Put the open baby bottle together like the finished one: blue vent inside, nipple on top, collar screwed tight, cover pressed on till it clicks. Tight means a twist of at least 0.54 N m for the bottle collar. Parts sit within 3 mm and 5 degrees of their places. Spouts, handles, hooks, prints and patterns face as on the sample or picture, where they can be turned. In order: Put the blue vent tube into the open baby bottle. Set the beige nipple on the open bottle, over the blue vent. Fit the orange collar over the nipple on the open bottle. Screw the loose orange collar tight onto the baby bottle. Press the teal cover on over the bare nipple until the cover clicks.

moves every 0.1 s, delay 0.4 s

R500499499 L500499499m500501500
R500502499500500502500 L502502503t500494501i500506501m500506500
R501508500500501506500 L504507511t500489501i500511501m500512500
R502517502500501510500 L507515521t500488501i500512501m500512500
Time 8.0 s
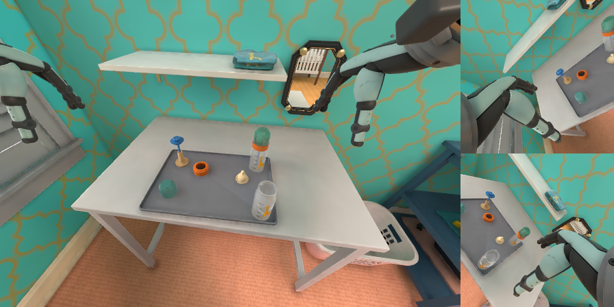C541 R542529306500600500491500600080t513490603i518589604m503590605e612512267 L434530306500600500509500400080t513510603i518411604m503410605e378520248

R502524504500501514500 L509522530t500488500i500511500m500512500
R503527504500502516500 L510525535t500489500i500511500m500512500
R502529503500502517500 L511526536t500493500i500506500m500507500
R502529503500502517500 L511527536t500487499i500507499m500504499
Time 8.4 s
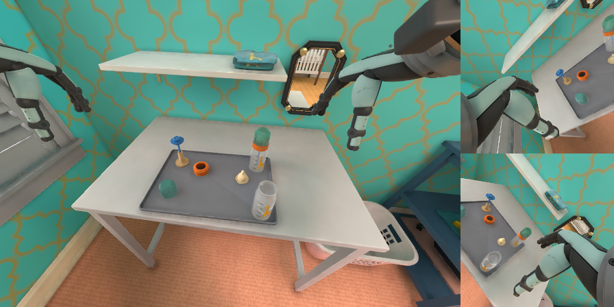C541 R542534306491600500492499600080t513490603i518589604m503590605e616516266 L435535311500600499509499400067t513501605i518421606m503421605e380522252

R501529503500502518500 L511527537t500498500i500502500m500502500
R501530503501502518500 L511527537t500497500i500503500m500502500
R501530503501503518500 L511528537t501482496i500514498m500509499
R501530504500502517500 L510529538t499500500i500501500m500502500
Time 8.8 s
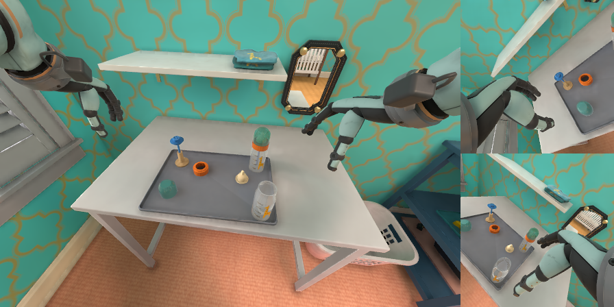C541 R541547308467594500496498600080t513490603i518589604m503590605e624524255 L440547327500600499509499400045t513489605i518432605m504431605e385529263

R501530504500502517500 L510528538t500504500
R501530504501502518500 L510528538
R501530503501502518500 L511528537
R501524502501502514500 L509521530
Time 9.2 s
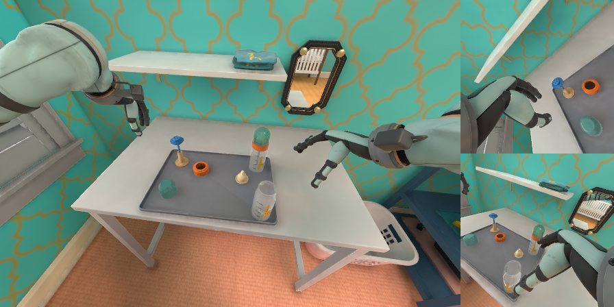C541 R541561310443582502500497600080t513490603i518589604m503590605e628525244 L445560345500600499509499400026t513478603i518441605m504437605e393538275

R500515500500501509500 L505513519
R499509500500501506500 L502508511
R499507500500501506500 L501506509
R498508500500500505500 L502506509
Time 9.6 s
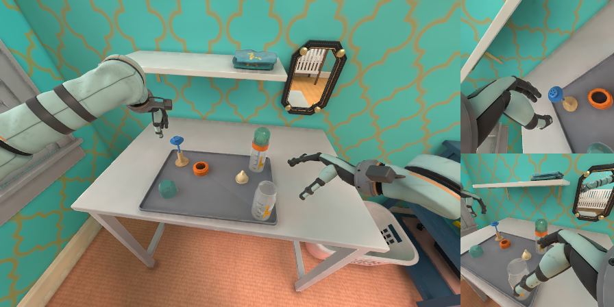C541 R541573312424565505504497600080t513490603i518589604m503590605e629526241 L449572360500600499509499400040t513487604i518434605m503435605e403546282

R498510500500500505500e502514507 L503506509501500500500
R498511500500501506500e506524504 L503507509
R500514500500501508500e509540500 L502506509
R502516500500502510500e510549495 L502505508
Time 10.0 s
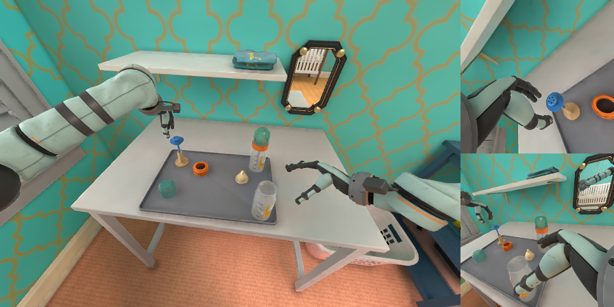C541 R541578313419558505504498600080t513490603i518589604m503590605e629529243 L450576366500600499509499400040t513487604i518434605m503435605e408548285

R503518500500502511500e507554492 L502505507
R502522501500502512500 L502503505
R500526502501502514500
R499523502501502513500
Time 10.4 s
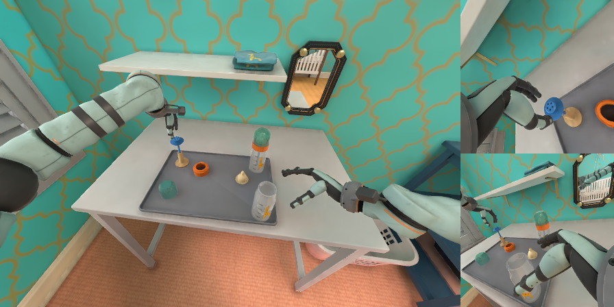C541 R540584314413548506506498600080t513490603i518589604m503590605e632544243 L452580371500600500509500400040t513487604i518434605m503435605e412550287

R499516501500502509500
R499507500500501505500
R499501499
hold
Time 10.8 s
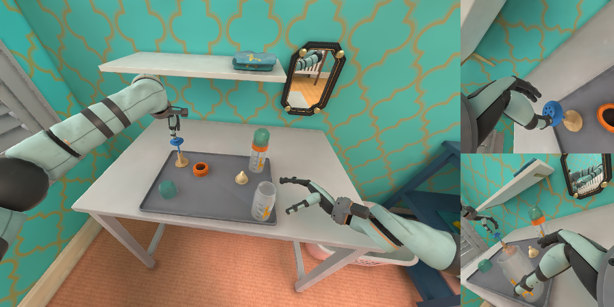C541 R541595315405530509509499600080t513490603i518589604m503590605e632570238 L452581372500600500509500400040t513487604i518434605m503435605e413551288

hold
hold
hold
R499497498 L499497498
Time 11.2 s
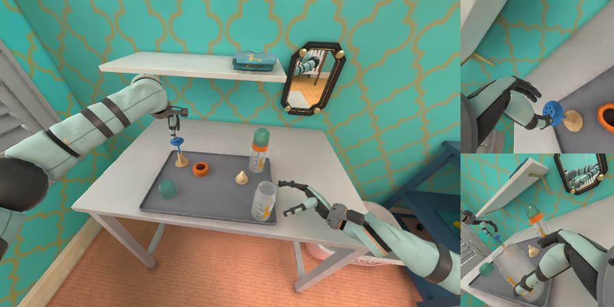C541 R541597316404526510510500600080t513490603i518589604m503590605e631575236 L452581372500600500509500400040t513487604i518434605m503435605e413551288

L498496497
R499497498
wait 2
L500500499t500499500i500501500
L500505498
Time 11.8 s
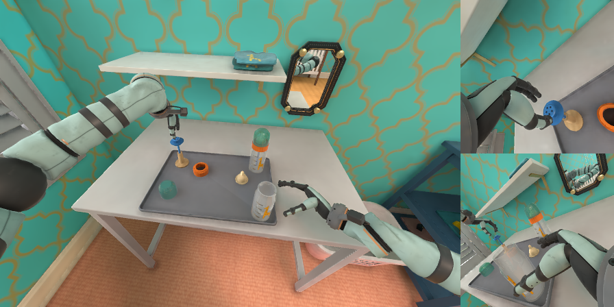C541 R540596316404526510510500600080t513490603i518589604m503590605e631575236 L452580372500600500509500400040t513487604i518434605m503435605e413551287

L499511497t500496500i500503500m500501500
L498513497t500498500m500502500
L499512498t500496500i500505500m500505500
L499507499t500496500i500505500
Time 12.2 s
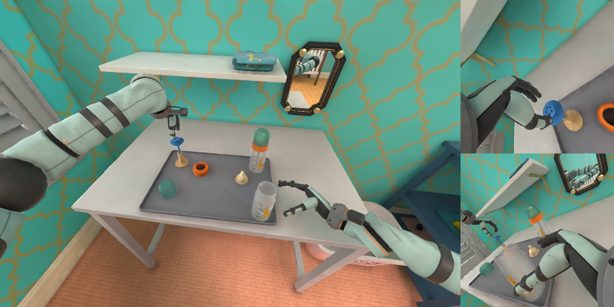C541 R540596316404526510510500600080t513490603i518589604m503590605e631575236 L452582372500600500509500400039t513486604i518435605m503435605e413551287

Li500505500m500505500
Lt500497500i500505500m500505500
Lt500497500i500505500m500505500
Lt500497500i500505500m500505500
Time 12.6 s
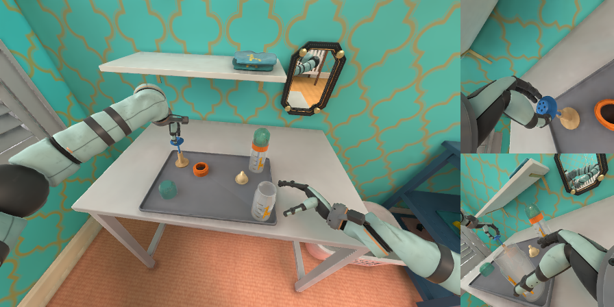C541 R540596316404526510510500600080t513490603i518589604m503590605e631574236 L452587372500600500509500400031t513483604i518440605m504439605e412554287

Lt500501500i500501500m500505500
Lm500505500
Lt500499500i500502499m500499500
L500497498t500494499i500505499m500499500
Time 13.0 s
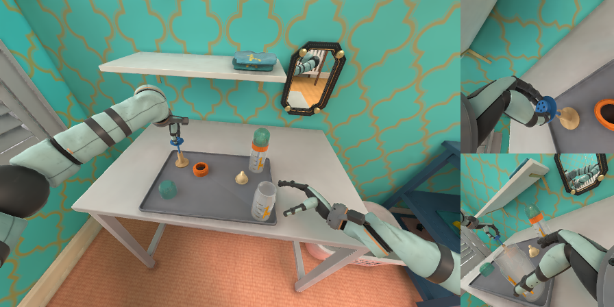C541 R540596316404526510510500600080t513490603i518589604m503590605e631575236 L452587372500600500509500400023t513480604i518444606m504444605e412554287

L500487498i500504499
L499475499m500501499
L499462499
L502454496
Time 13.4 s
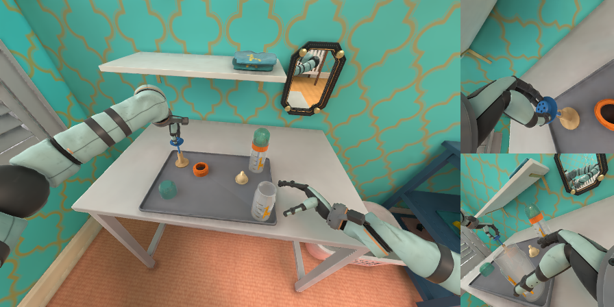C541 R540596316404526510510500600080t513490603i518589604m503590605e631575236 L452587371500600500509500400023t513481604i518446605m503446605e412554287

L515459487
L529470477
L537479471
L541484468
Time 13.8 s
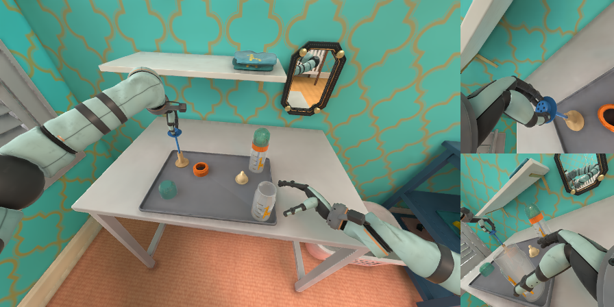C541 R540596316404526510510500600080t513490603i518589604m503590605e631575236 L453572371500600500509500400022t513481604i518446605m503446605e414547288

L542487467
L542488468
L542487468
L542487467
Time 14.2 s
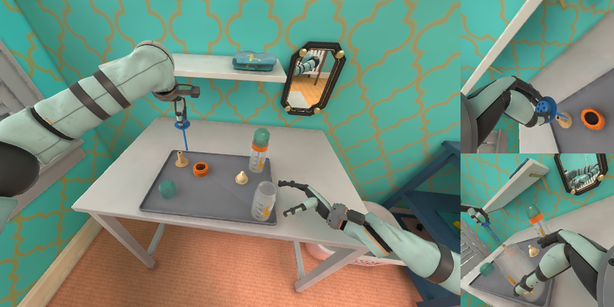C541 R540596316404526510510500600080t513490603i518589604m503590605e631575236 L468562360500600501509501400022t513481604i518446605m503446605e416541288

L542487467
L541486468
L541487468
L541487468
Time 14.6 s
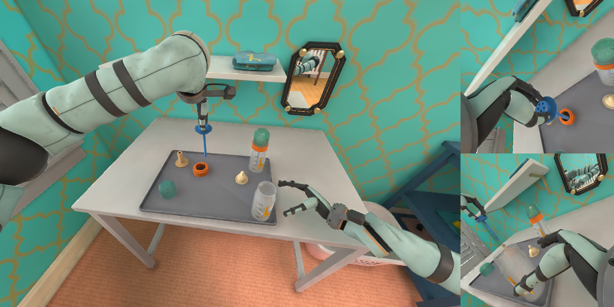C541 R540596316404526510510500600080t513490603i518589604m503590605e631575236 L487557346500600500509500400022t513480604i518446605m503446605e424534290

L541486468
L541487468
L540490469e536487494
L537493471
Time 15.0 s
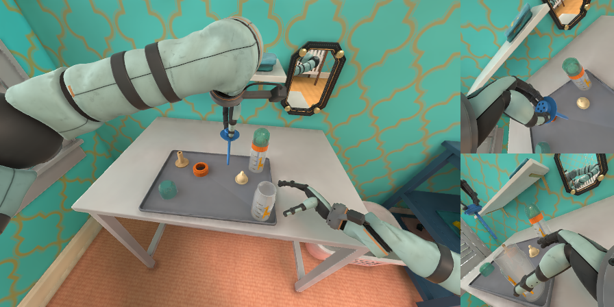C541 R540596316404526510510500600080t513490603i518589604m503590605e631575237 L506552332500600500509500400022t513480604i518446605m503446605e437524289

L524504480
L510513490
L502510496
Lt502496499
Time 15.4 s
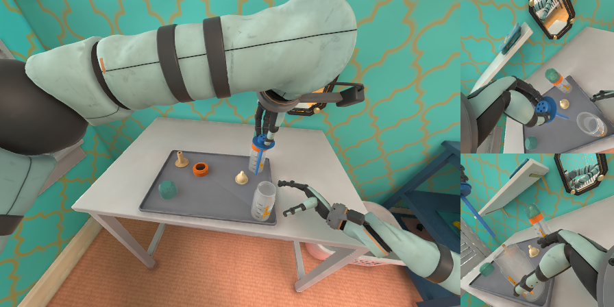C541 R540596316404526510510500600080t513490603i518589604m503590605e631575237 L524548319500600500509500400022t513480604i518446605m503446605e452517286

L499499499
hold
L499500498
L499508499t500495500m500500501
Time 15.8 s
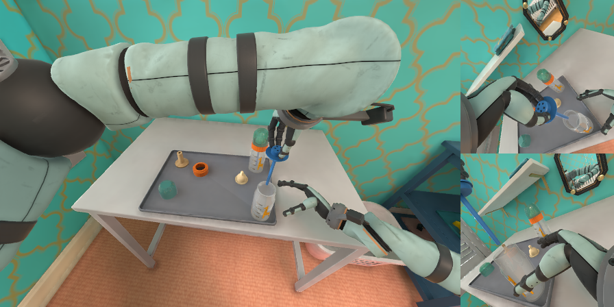C541 R540596316404526510510500600080t513490603i518589604m503590605e631575237 L527552317500600500509500400022t513480604i518446605m503446605e455518286

L498517499500500499500
L498528499
L498537499500500499500e498529510
L499540499499500499500e498530509
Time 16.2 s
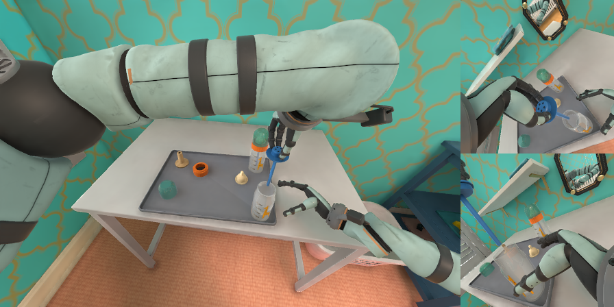C541 R540596316404526510510500600080t513490603i518589604m503590605e631575237 L527554317500600500509500400022t514481604i518446605m503446605e454519287

L499539499499500499500e498527507
L499529498500500499500e498523505
R499499498 L499520498500500499500e499516503
L499512499e500511502
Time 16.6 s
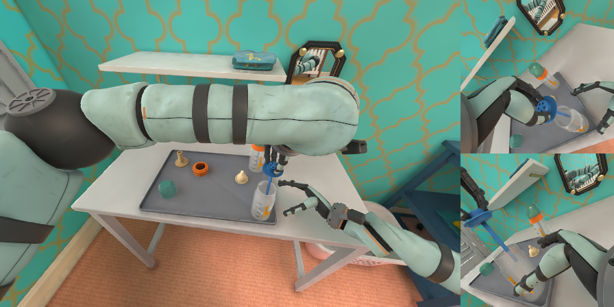C541 R540596315404526510510500599080t513490603i518589604m503590605e631574236 L527569316501600499509499400022t514480605i518445605m503445606e453528290

L499509499
L499507499
L499506499t500497499m500501499
Lt500499500i500501500m500501500
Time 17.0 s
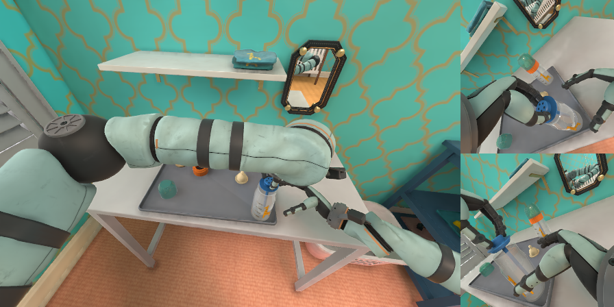C541 R540596315404526510510500600080t513490603i518589604m503590605e631574236 L527580316503600499509499400022t514480605i518445605m503445606e452535291

L499500499t500501500i500499500m500499500
Lt500501500i500498500m500498500
Lt500502500i500498500m500497500
Lt500503500i500497500m500497500
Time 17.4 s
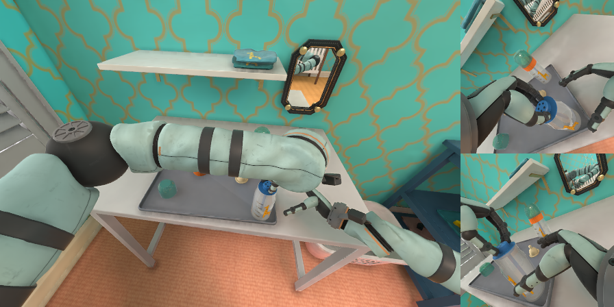C541 R540596315404526510510500600080t513490603i518589604m503590605e631574236 L527583316502600499509499400022t513481605i518445605m503446605e452537291

Lt500505500i500494500m500492500
Li500493500m500490500
Lt500502500m500490500
Lm500493500
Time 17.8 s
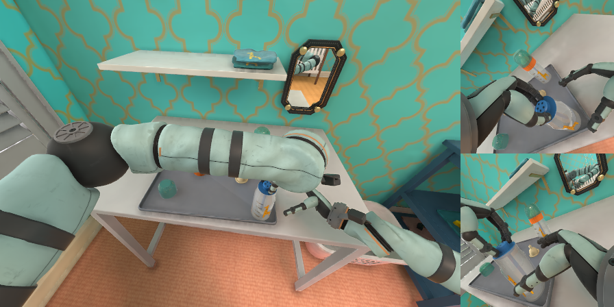C541 R540596315404526510510500600080t513490603i518589604m503590605e631574236 L527583316502600499509499400027t513483605i518443606m503443605e452537292

hold
Lm500502500
Lm500504500
hold
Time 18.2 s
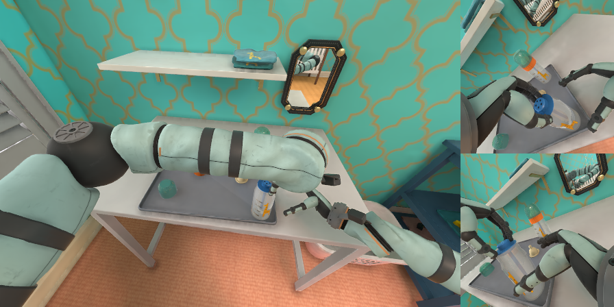C541 R540596315404526510510500600080t513490603i518589604m503590605e631574236 L527583316502600499509499400039t513486605i518436606m503433605e452537292

hold
hold
L499488499500499500500t500497500i500504500m500503500
L498478501500498500500t500495500i500506500m500505500
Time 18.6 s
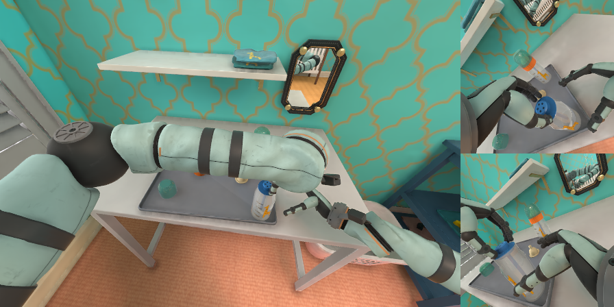C541 R540596315404526510510500600080t513490603i518589604m503590605e631574236 L527583316502600499509499400038t513486605i518436606m503435605e452537292

L493478513501496501500m500505500
L488485526501495501500t500499500i500501500m500501500
L486503534500495500500t500495499i500503499m500501500
L484521538500495500500t499498500i500501500m500502500
L484531538501495501500t500497500i500503500m500501500
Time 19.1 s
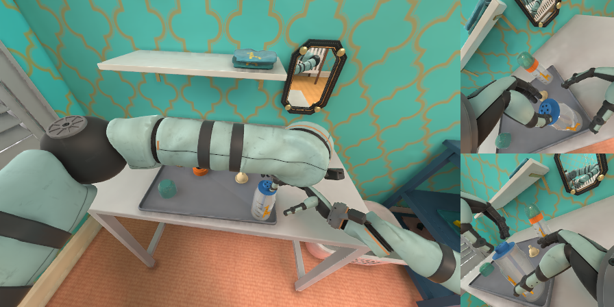C541 R540596315404526510510500600080t513490603i518589604m503590605e631574236 L526577318502600499511499401031t513483605i518440606m503439605e452533291

L485534535501496501500t500497500m500502500
L487535531501496500500t499500500i500499500m500501500
L488534528501496500500t500501500
L490528521
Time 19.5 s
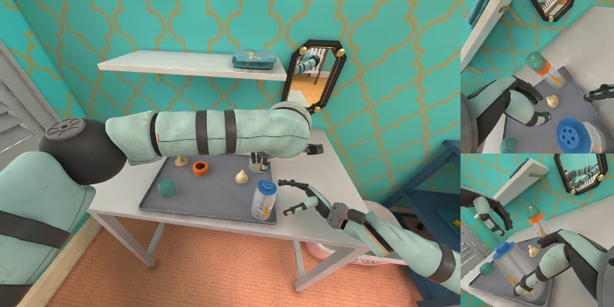C541 R540596315404526510510500599080t513490603i518589604m503590605e631574236 L520582333501600499519499402025t513480604i518442605m503441605e451540292

L494520513501498500500
L496510506
L499502500501500500500
hold
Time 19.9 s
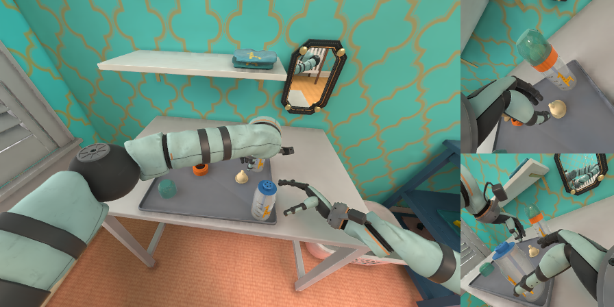C541 R540596315404526510510500599080t513490603i518589604m503590605e631574236 L515597347500600499525499403024t513479605i518442605m503442605e452550292

hold
L499506499
L498513499t500497500i500503500m500503500
L498515499t500495500i500505500m500505500
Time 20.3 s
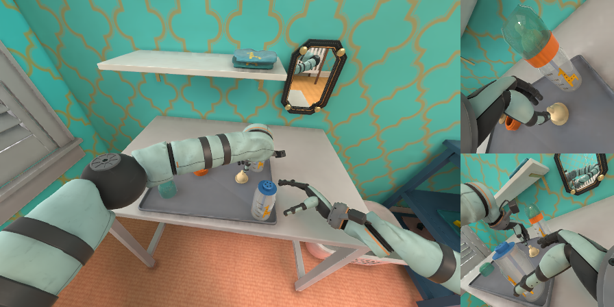C541 R540596315404526510510500600080t513490603i518589604m503590605e631574236 L514601350500600500526500403025t513480605i518442605m503442605e453552292

L499512499t500495500i500505500m500505500
L499507499t500495500i500505500m500505500
Lt500496500i500505500m500505500
Lt500496500i500505500m500505500
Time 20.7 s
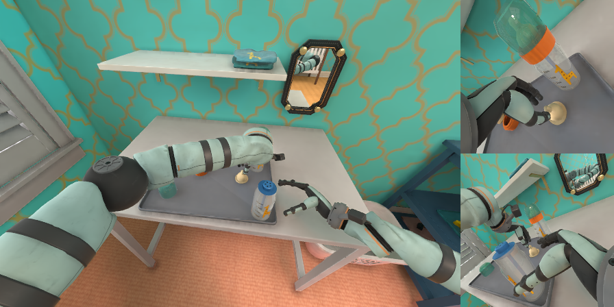C541 R540596315404526510510500600080t513490603i518589604m503590605e631574236 L514606350500600500526500403022t513478605i518443605m503444605e453555292

Lt500495500i500506500m500505500
Lt500495500i500506500m500505500
Lt499500500i500501500m500505500
Lt500497499i499503499m500501500
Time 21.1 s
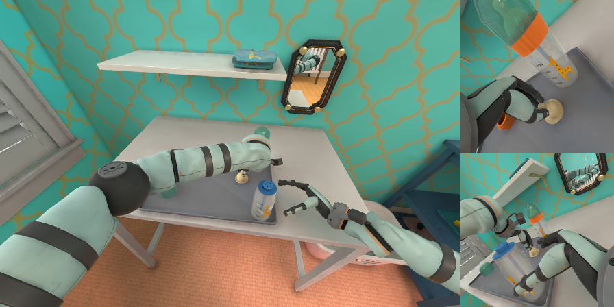C541 R540596315404526510510500600080t513490603i518589604m503590605e631574236 L514609350500600500526500403010t513473605i518449606m503450605e454556291

Lt501492497i499505497m500501498
L500497498t501489496i499506497
L500487498500501500500t501490497i500506498m500502499
L499475498
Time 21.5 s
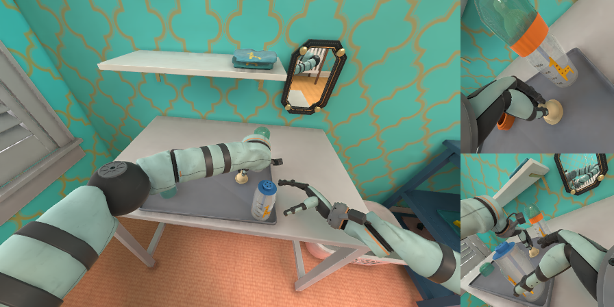C541 R540596315404526510510500600080t513490603i518589604m503590605e631574236 L514609350500600500526500403006t513472605i518452606m503455606e454556291

L499462498500502500500m500503499
L500451497500503500500i499507498
L502448490500504500500
L504450483500504500500m501503498
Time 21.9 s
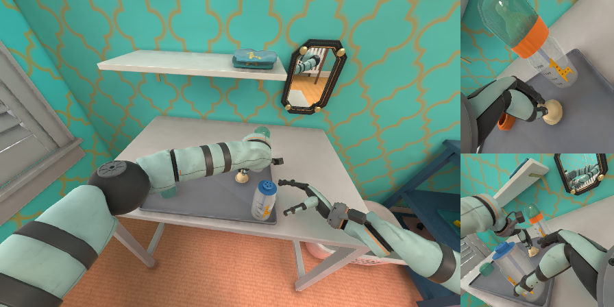C541 R540596315404526510510500600080t513490603i518589604m503590605e631574236 L514605350500600500525500403004t513470604i518452606m503453605e453554292

L509455473500504500500t500490497i499507497m501504498
L512461465500504500500t501489496i499508496
L515469458500504500500i499508497
L516476455500503500500
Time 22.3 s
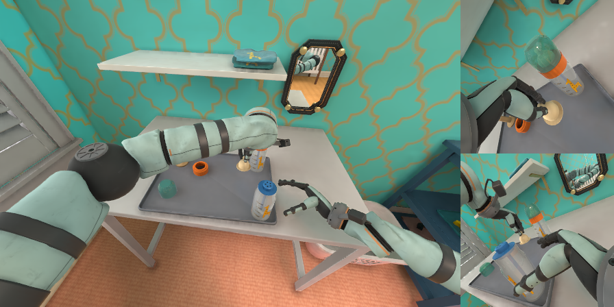C541 R540596315404526510510500600080t513490603i518589604m503590605e631574236 L515585347500600500520500402004t513470604i518453606m503454605e451542292

L517481454499503500500
L516486456499503500500
L510500469499503500500
L505512484499503500500
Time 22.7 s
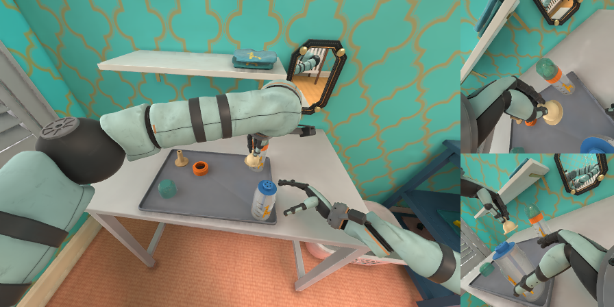C541 R540596315404526510510500600080t513490603i518589604m503590605e631574236 L521570332500600501514501401004t513470604i518453605m504454605e451531291

L501510494
L499503498
hold
hold
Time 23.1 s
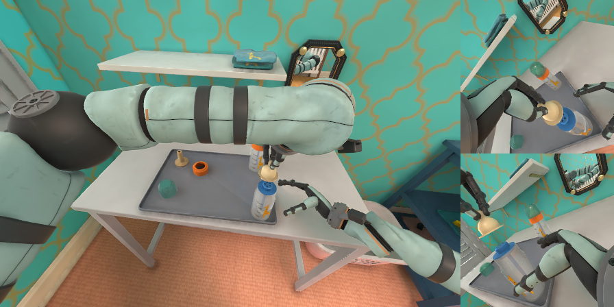C541 R540596315404526510510500600080t513490603i518589604m503590605e631574237 L526567317500600501509501400004t513470604i518453606m504454605e453527290

L500503498503500500500
L499508497505500499500
L499509498504500499500
L499508499
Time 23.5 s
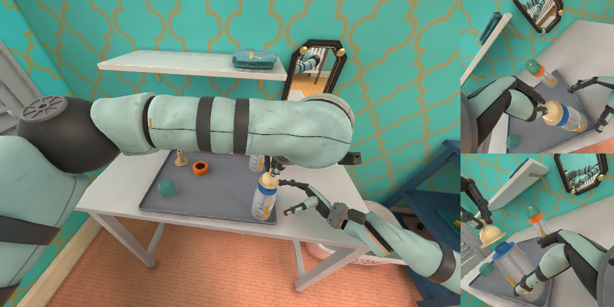C541 R540596315404526510510500600080t513490603i518589604m503590605e631574236 L527569316500600500509500400004t513470604i518453606m504454605e454528289

L499508498501500500500
L499508498t500492498i499506498m500503499
Lt500497499i500502499m500501499
L499500499t500501500i500499500m500499500
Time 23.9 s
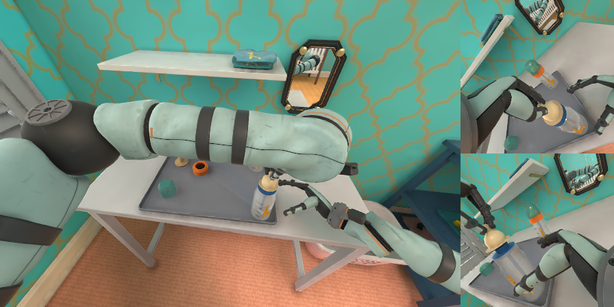C541 R540596315404526510510500600080t513490603i518589604m503590605e631574236 L527573316501600505509505401004t513470604i518453606m504454605e453530290

Lt500501500i500499500
Lt500502500i500498500m500498500
Lt500502500i500498500m500497500
Lt500506500i500493500m500493500
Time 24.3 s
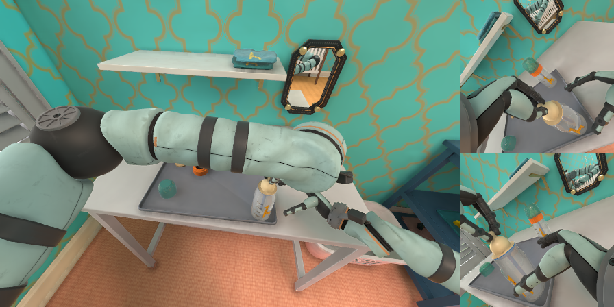C541 R540596315404526510510500600080t513490603i518589604m503590605e631574236 L527576316501600506509506401005t513471604i518453606m503453605e453531290

Lt500506500i500492500m500492500
Lt500504500i500494500
Lt500501500m500497500
hold
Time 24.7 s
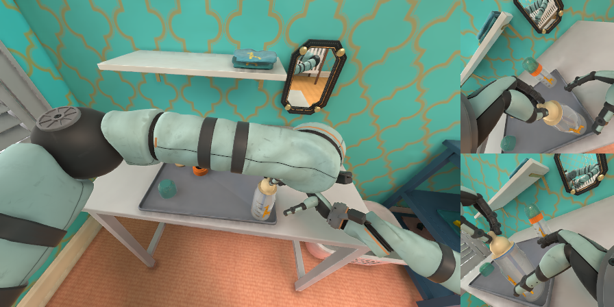C541 R540596315404526510510500600080t513490603i518589604m503590605e631574236 L527576316501600506509506401012t513474604i518449606m503449605e453531290

hold
L499487499t500502500i500498500m500498500
L496479500t500508500i500493500m500493500
L481487503499500500500t500513500i500488500m500487500
L465499506t500517500i500484499m500484500
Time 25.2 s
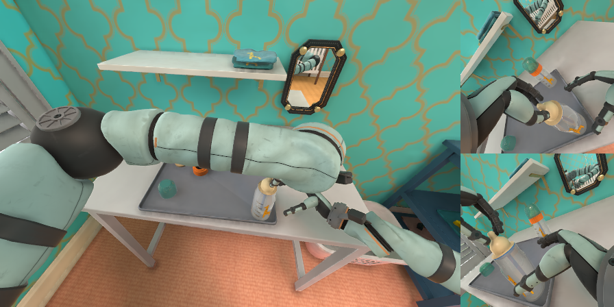C541 R540596315404526510510500600080t513490603i518589604m503590605e631574236 L527576316501600506509506401021t512477604i518443606m503443605e453531290

L456511509499500500500t500518500i500482499m500482500
L454519510t500515500i500486500m500486500e458521503
L455522511499500501500e459526501
L457522514499500501500
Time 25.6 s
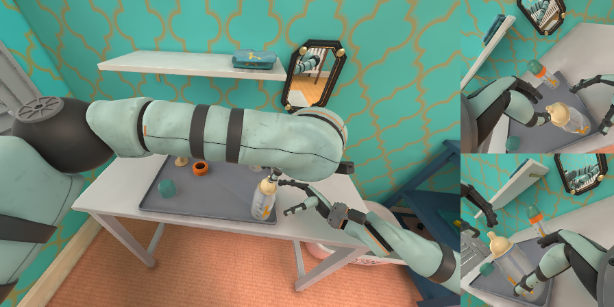C541 R540596315404525510510500600080t513490603i518589604m503590605e630574237 L521571317501600505509505400039t512486605i518434606m503434605e445529291

L459523519
L462523524499499500500
L466523529
L470523534499500500500
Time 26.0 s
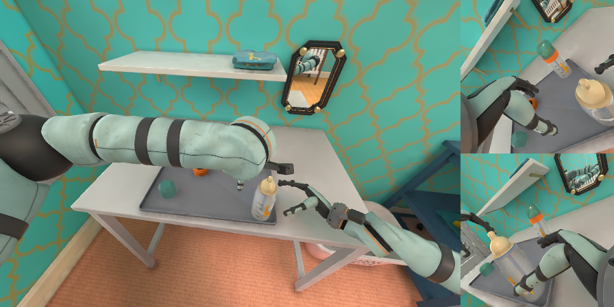C541 R540596315404526510510500600080t513490603i518589604m503590605e631574236 L504579321501600504508504400072t512503605i518418606m503419605e431536291

L475522538
L479522540500500501500
L481521540500500500500
L483518537500500500500
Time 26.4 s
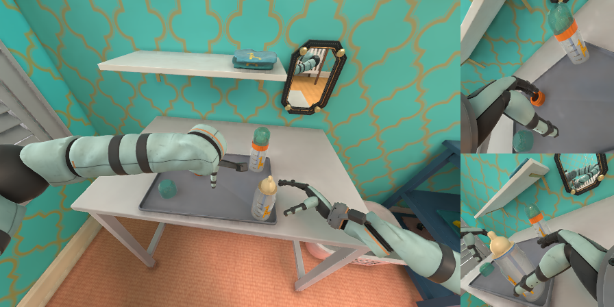C541 R540596315404526510510500600080t513490603i518589604m503590605e631574236 L486591334501600502509502400074t512504605i518418606m503418605e415550288

L486514529500500500500
L490509520
L496504509
hold
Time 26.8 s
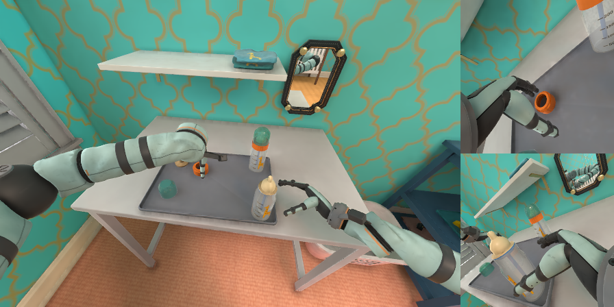C541 R540596315404526510510500599080t513490603i518589604m503590605e631574236 L477602352500600500509500400074t512504605i518418606m503418605e416557288

L500498499
hold
L499499499
L500506500
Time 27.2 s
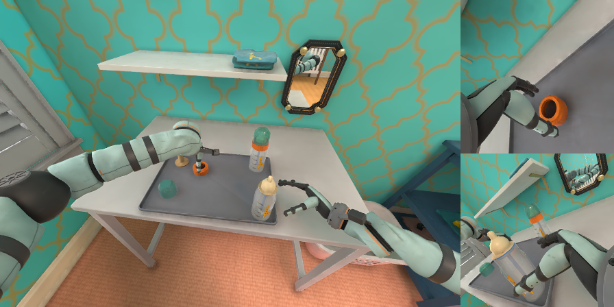C541 R540596315404526510510500600080t513490603i518589604m503590605e631574236 L473606360500600500509500400074t512504605i518418606m503418605e417559288

L500514500t500498500i500501500m500503500
L500517499t500492500i500507500m500508500
L499516499t500489500i500510500m500512500
L499508499t500490500i500510500m500505500
L499501499t500497500i500503500m500505500
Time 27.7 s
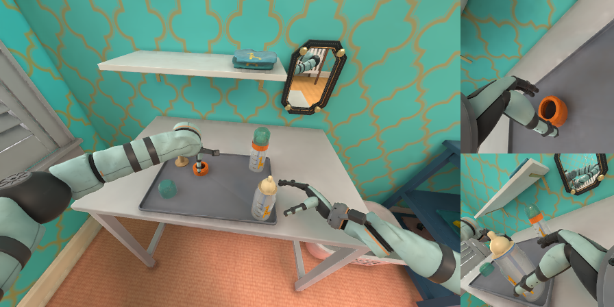C541 R540596315404526510510500600080t513490603i518589604m503590605e631574236 L473607360500600500509500400074t512504605i518418606m503418605e418560288

Lt500495500i500502500
Lt501477498i499513499m500509499
Lt503461491i499524496m500514497
Lt504456487i499528495m501516496
